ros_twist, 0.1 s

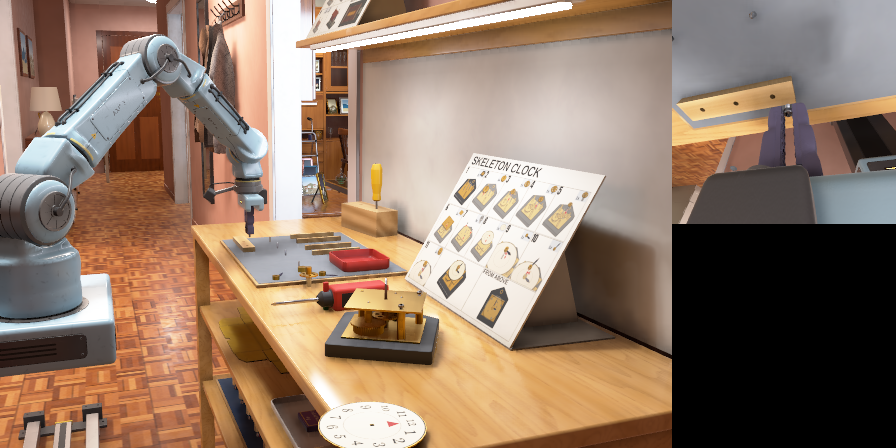R 512 366 66, 0 0 -100, -1 -100 0, 8. Base. Camera 171 -1255 387, 32 93 -19, 94 -33 0

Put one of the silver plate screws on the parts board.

twist: {linear: {x: -0.013, y: 0.063, z: -0.050}, angular: {x: 0.00, y: 0.00, z: 0.00}}
gripper: {position: 0.000}
cmd_vel: {linear: {x: 0.000, y: 0.000}, angular: {z: 0.00}}
